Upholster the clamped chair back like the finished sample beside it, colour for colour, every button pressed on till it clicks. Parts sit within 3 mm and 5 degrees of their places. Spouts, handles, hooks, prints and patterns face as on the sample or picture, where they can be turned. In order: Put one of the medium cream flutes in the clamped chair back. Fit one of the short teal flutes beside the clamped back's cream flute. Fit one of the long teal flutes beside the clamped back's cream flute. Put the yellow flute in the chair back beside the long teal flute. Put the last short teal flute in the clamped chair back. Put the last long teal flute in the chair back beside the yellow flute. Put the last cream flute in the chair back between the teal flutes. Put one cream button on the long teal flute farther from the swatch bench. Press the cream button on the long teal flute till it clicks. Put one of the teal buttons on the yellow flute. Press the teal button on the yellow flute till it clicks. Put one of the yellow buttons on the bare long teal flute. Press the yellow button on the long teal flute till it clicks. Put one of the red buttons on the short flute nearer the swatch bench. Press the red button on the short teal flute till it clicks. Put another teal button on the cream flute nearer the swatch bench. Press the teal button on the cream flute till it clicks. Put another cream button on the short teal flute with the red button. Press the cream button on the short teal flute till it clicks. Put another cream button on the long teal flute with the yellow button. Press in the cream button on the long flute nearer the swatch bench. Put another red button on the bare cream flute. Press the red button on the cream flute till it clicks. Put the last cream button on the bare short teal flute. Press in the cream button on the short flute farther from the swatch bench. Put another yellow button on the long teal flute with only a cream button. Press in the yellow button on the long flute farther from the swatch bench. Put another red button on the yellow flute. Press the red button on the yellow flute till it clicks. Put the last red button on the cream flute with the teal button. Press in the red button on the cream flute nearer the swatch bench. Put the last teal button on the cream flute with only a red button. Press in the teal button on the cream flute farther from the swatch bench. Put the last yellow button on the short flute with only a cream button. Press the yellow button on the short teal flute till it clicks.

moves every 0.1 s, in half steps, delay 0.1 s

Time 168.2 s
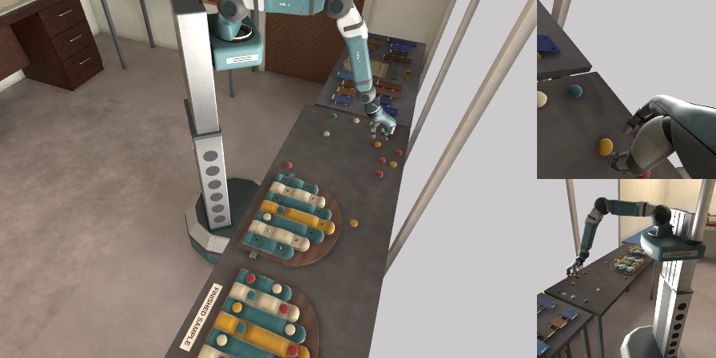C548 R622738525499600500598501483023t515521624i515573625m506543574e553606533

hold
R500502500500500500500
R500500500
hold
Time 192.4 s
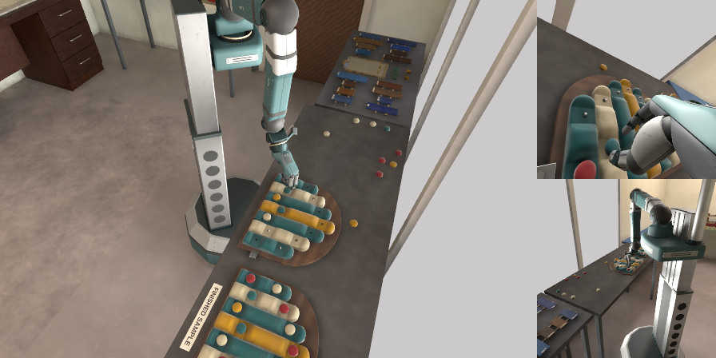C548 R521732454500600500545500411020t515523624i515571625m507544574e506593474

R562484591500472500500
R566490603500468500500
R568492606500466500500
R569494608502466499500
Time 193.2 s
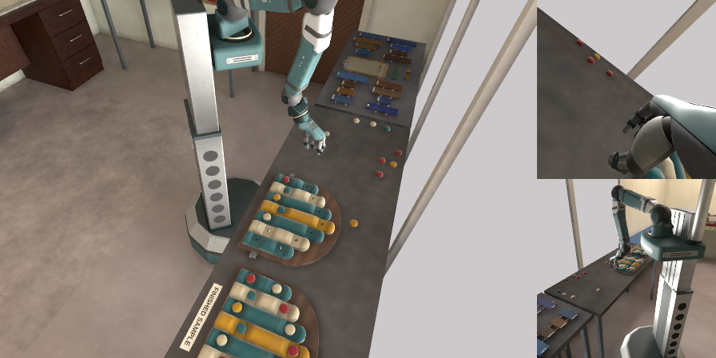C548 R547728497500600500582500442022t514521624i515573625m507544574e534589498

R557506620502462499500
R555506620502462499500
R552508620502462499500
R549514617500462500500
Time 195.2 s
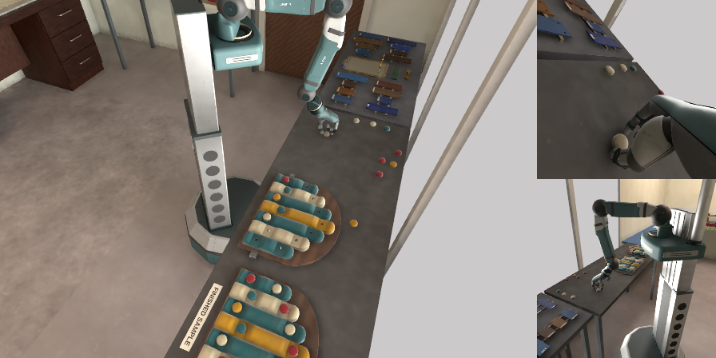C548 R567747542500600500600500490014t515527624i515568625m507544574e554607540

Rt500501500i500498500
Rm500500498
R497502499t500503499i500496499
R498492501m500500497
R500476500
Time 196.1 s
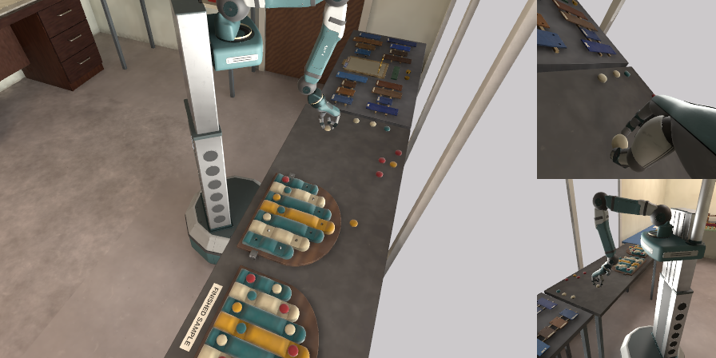C548 R567736541500600500599500489013t515528624i515567625m507544571e553598540

R475462399501530502500
R470480383500534500500
R467490378500536500500
R464494377500536500500
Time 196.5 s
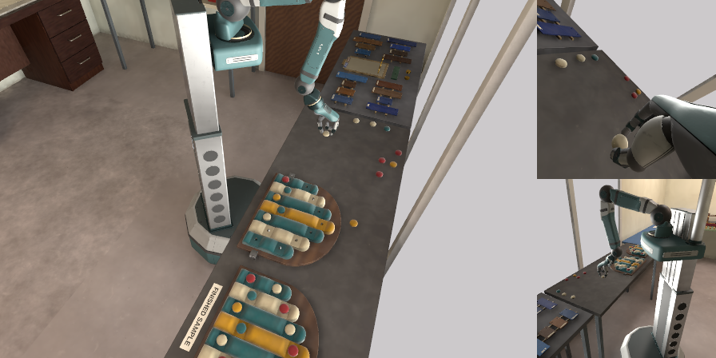C548 R561729519500600500594500466013t515528624i515567625m507544571e548589523

R462498377498536501500
R457500377498536501500
R455502378498536501500
R454504379498534501500
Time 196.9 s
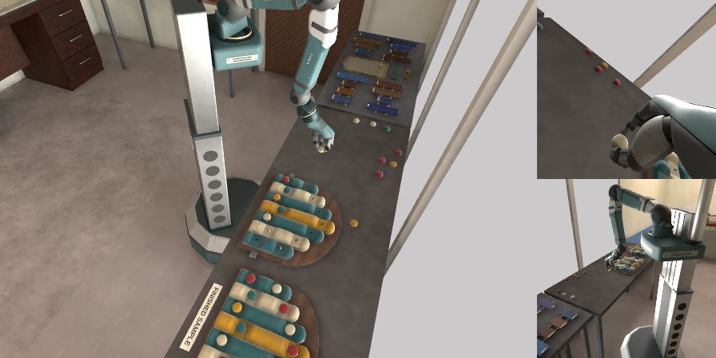C548 R553728494500600501581501442013t515528624i515567625m507544571e538588503

R450508381498532501500
R451510383498530501500
R453514391497528499500
R457518405497524499500
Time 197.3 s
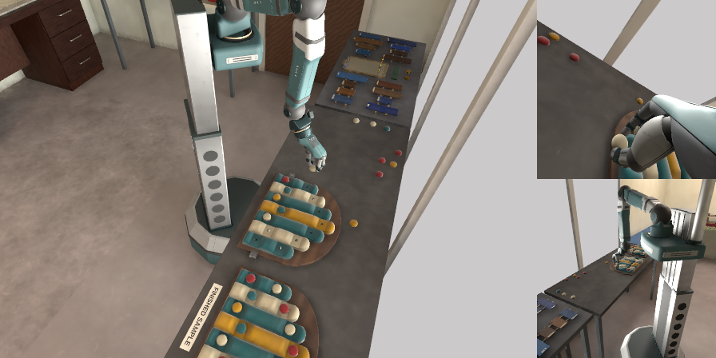C548 R544730469500600501566501425013t515528624i515567625m507544571e525589488

R471524438500514500500
R484526468500506500500
R493518488498502501500
hold
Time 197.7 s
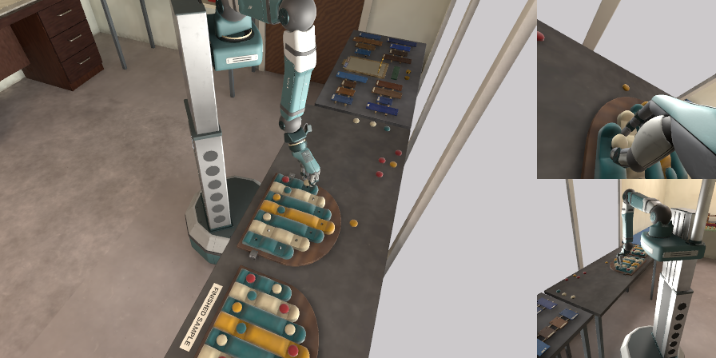C548 R539735458500600500558500418013t515528624i515567625m507544571e518594481

R497500499
hold
hold
R501506502
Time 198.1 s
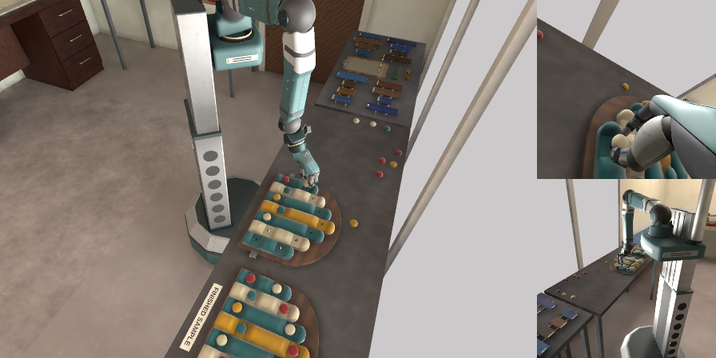C548 R538735458500600500558500419013t515528624i515567625m507544571e518595480

R501514502t499502500i500498500
R501518502t500501500i500499500
R501514502t500499500i500501500
Rt500497500i500503500
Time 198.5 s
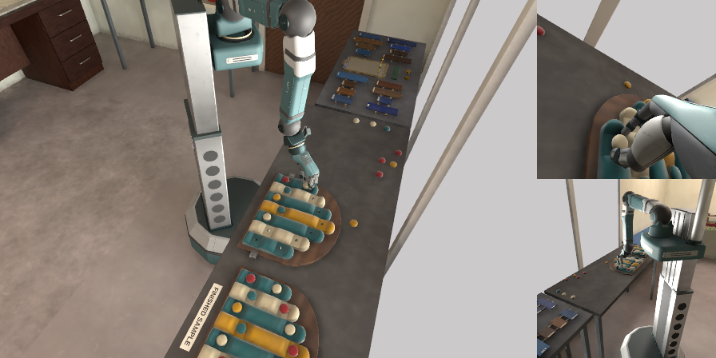C548 R538738458500600500558500419013t515527624i515567626m507544570e518597480

R500498500t501500500i500500499
R499492498t500498500i500502500
R499488498t500504500i500495500m499500504
R500488500i501491500
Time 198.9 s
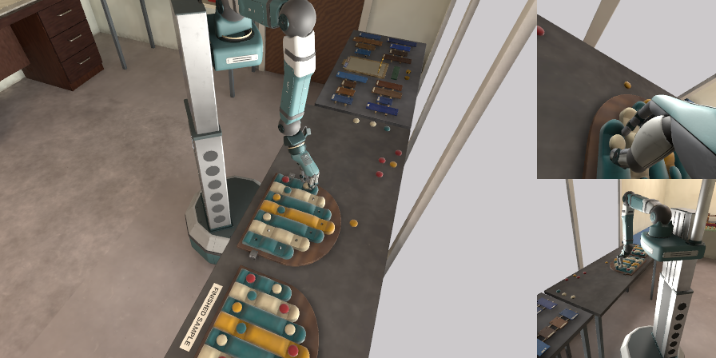C548 R538738458500600500558500419015t515526624i515568625m507544571e518597480

R500492500t500504500i500495500m500500503
Rt500504500i500495500
hold
Rt500503500
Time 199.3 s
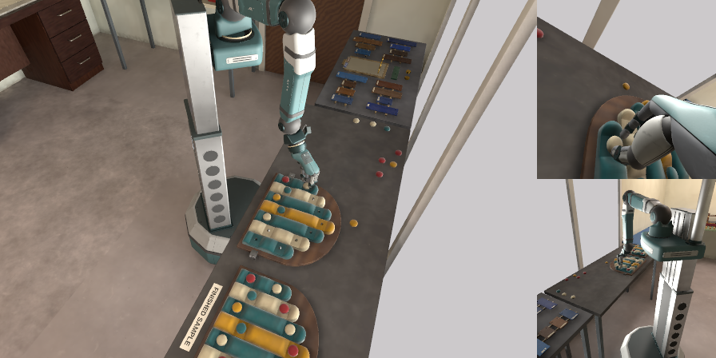C548 R538736458500600500558500419006t515531624i515561626m506544574e518595480

Rt500501500i500497499
Rt500502500i500499500
R500506500t500503499i501496499
R501514502t500506498i501493498m500500497
R501522502t500501500i500501500m499500500
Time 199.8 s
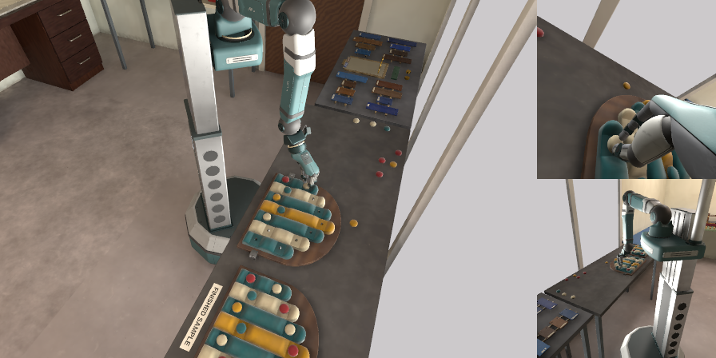C548 R538737458500600500558500419001t515535624i516558625m506544574e518596480

R499528503t500499500i499500500m500500501
R499528503t501504499i501496499m500500501
Rt501506499i501494498m500500497
hold
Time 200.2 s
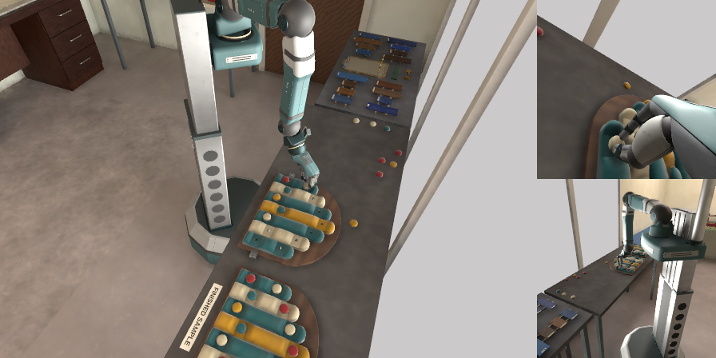C548 R539738457501600499558499419003t515533624i516558625m506544574e518598480

Rm500500497
R498524504t501506499m500500498
R499508503t500501500i500499500m500500499
R499490503t500493500i499507500m500500502
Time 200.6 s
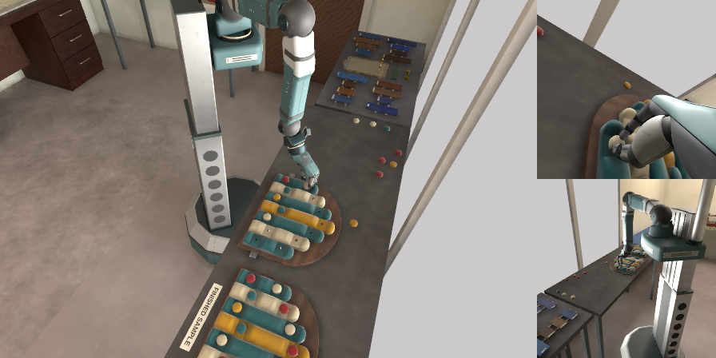C548 R539738458500600499558499419002t515534624i516559625m506544570e518598480

R499474503t500487501i499513501
R507462508500498500500t500487501i499514501m500500502
R533468537500488500500i500509500m500500502
R561478566500478500500
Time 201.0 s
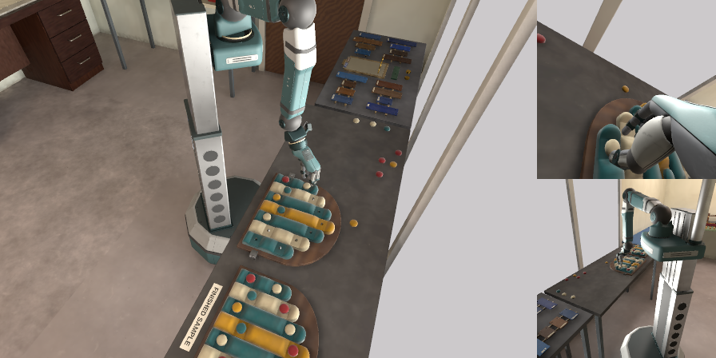C548 R540732459500600500560500420020t515523625i515571626m506544573e518592481

R581486585500470500500
R587492595500468500500
R588494597500468500500
R589492599502468499500
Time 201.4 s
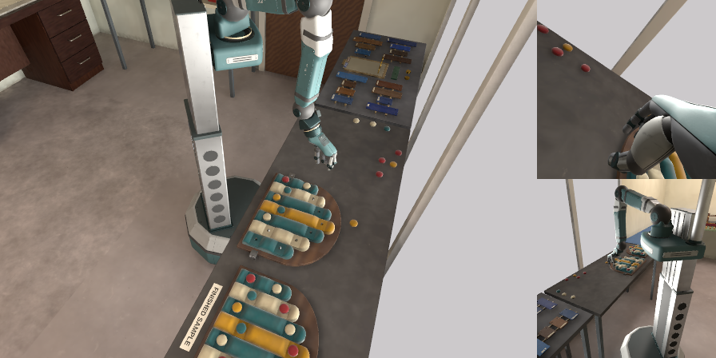C548 R556730478500600500576500435023t515521625i515573625m506544574e530589493

R590494601502468499500
R587496604500468500500
R584498606500468500500
R583498605502470499500
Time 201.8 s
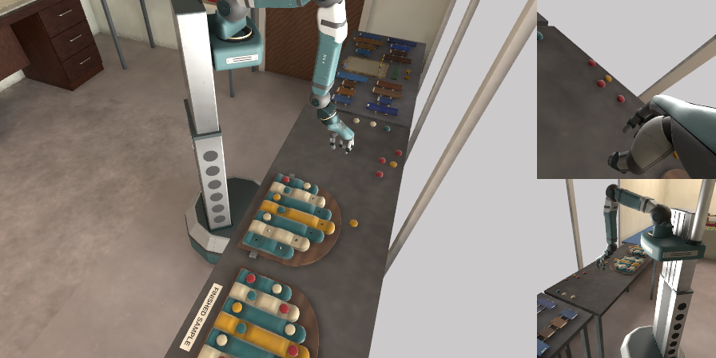C548 R575728499499600500589500455023t515521625i515573625m506544574e541588509

R581500606502472499500
R582500607502472499500
R582500607502472499500
R580502607501474497500
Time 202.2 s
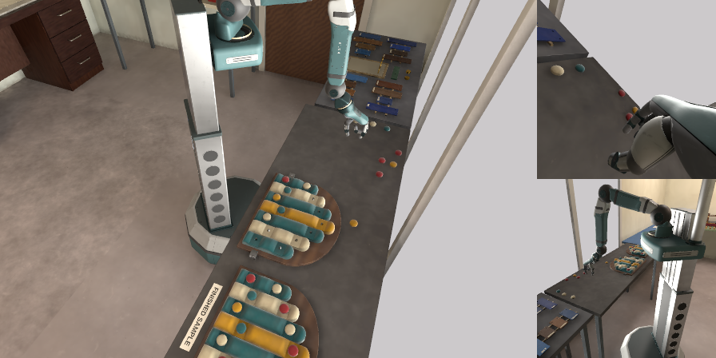C548 R593728521499600500597501475023t515521625i515573625m506544574e548589526

R580506607501476497500
R580508607500476500500
R580506607500478500500
R576510604502480499500
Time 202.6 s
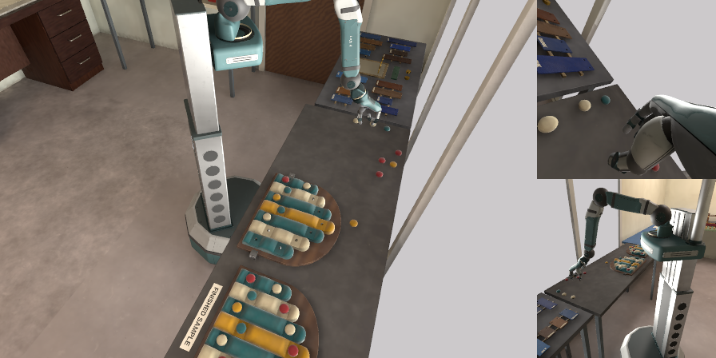C548 R610730543499600500600501494023t515521625i515573625m506544574e552593541

R567526593502484499500
R554542575500486500500
R532546544
R512540516501498497500
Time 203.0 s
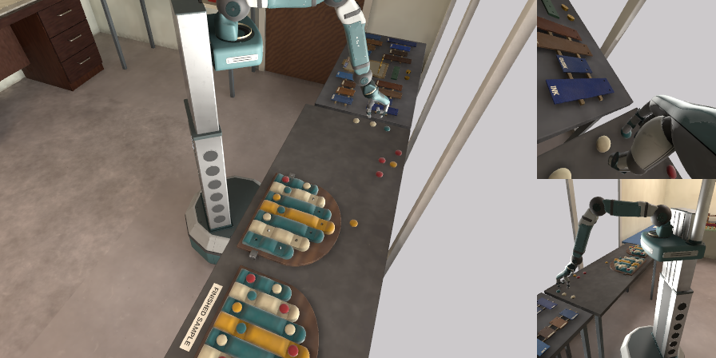C548 R623736561499600500600501506023t515521625i515573625m506544574e554604552

R499522503
R498508501
hold
hold
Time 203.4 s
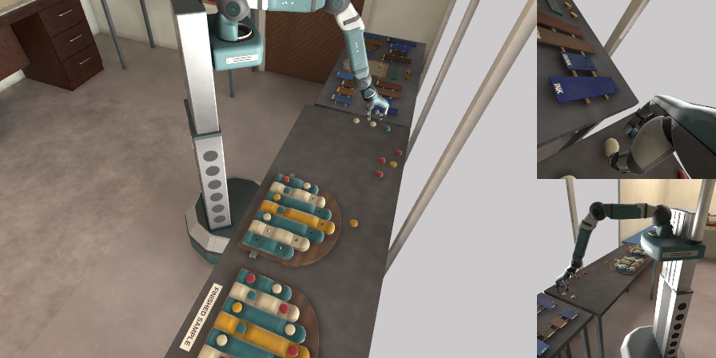C548 R624741562500600500600500506023t515521625i515573625m506544574e555610554

R500516500
R500532500t501507500i500496500
R500532500
R500522500t500507500i500496500
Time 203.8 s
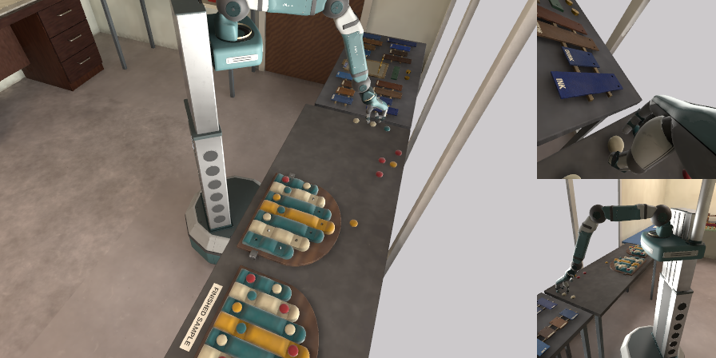C548 R624745562500600500600500506019t515524625i515572625m506544574e555613554

R499512498t500506500i500495500
Rt500505500
R500504500t500506499i500495500
Rt499503498i500498499
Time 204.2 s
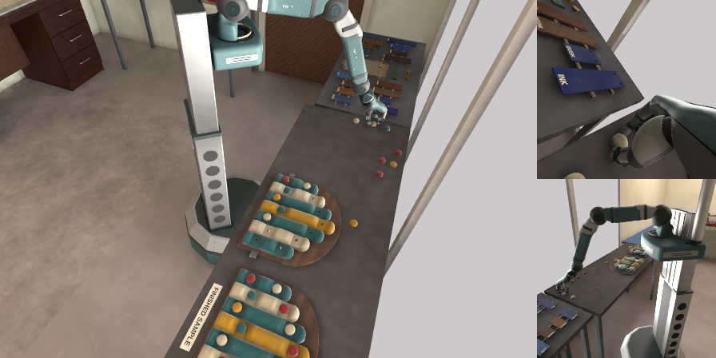C548 R624747562500600500600500506013t516528625i515568626m506544574e555616554

Rm500500498
Rt500503499
R500502500m500500497
R500490500
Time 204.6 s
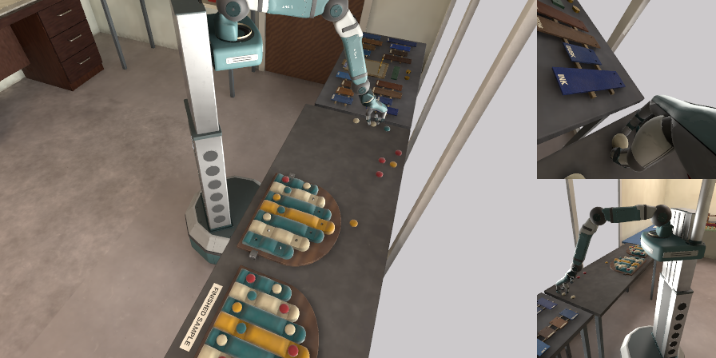C548 R624747562500600500600500506013t515528624i515568625m506544572e555616554

R499474498
R499450498
R494432490
R479436455498508501500
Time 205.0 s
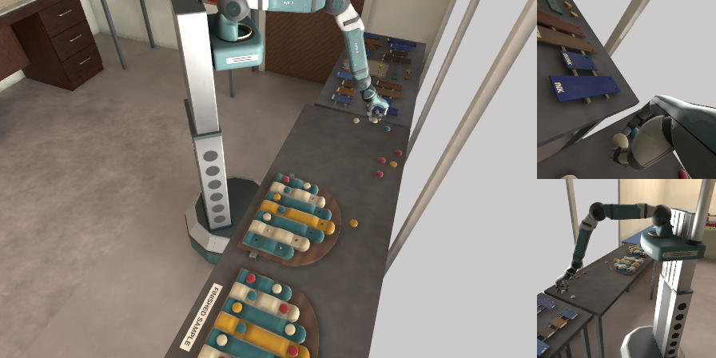C548 R624739562500600500600500506012t515529624i515568625m506544571e555610554

R459452417501516502500
R449470395500520500500
R444486387500522500500
R442494383499524503500
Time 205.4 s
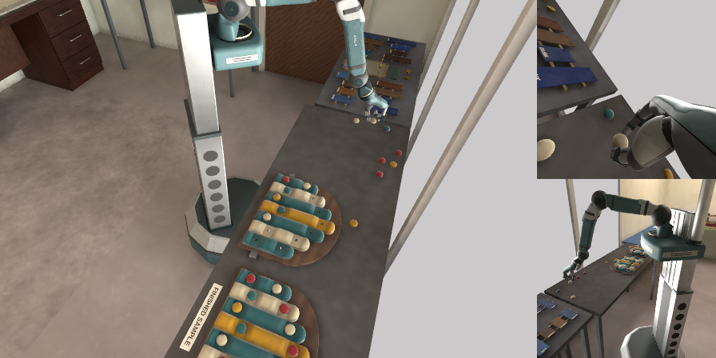C548 R615730544501600500600499494012t515529624i515568625m506544571e553596545

R443494380499524503500
R442494379498526501500
R440496380500526500500
R439498381500528500500
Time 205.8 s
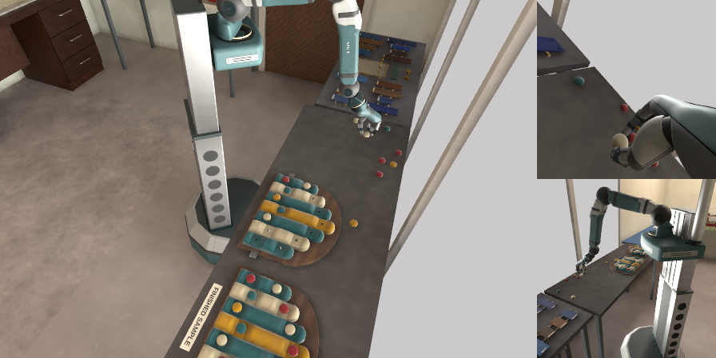C548 R602729519500600500597500475012t515529624i515568625m506544571e550592530

R437498382500528500500
R434500381498528501500
R434500381498528501500
R433502384498528501500
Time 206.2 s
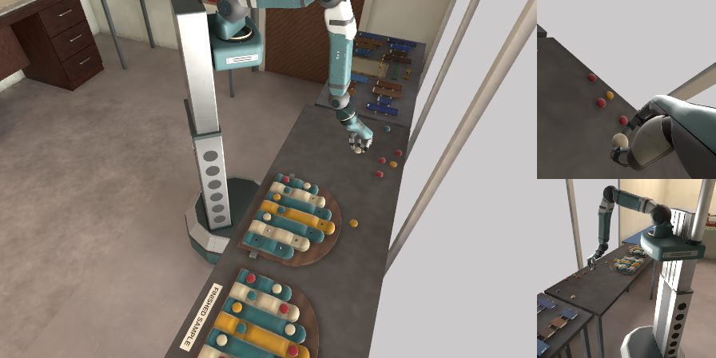C548 R589728494500600500589500455012t515529624i515568625m506544571e544590514

R433502384498528501500
R431502383498528501500
R429504384500528500500
R426506388500528500500
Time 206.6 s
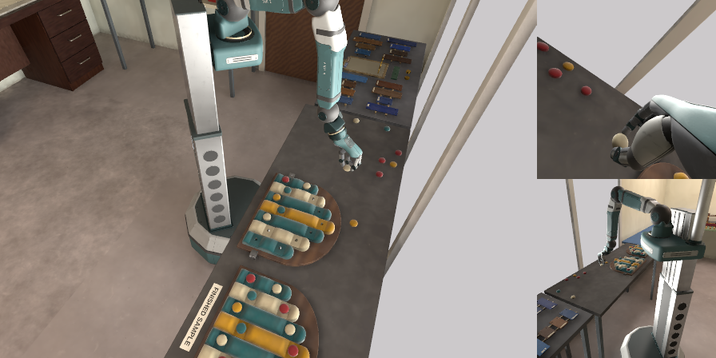C548 R575729469500600500578500437012t515529624i515568625m506544571e535590499

R425506389500528500500
R425506389498526501500
R424506391498526501500
R427510397500524500500
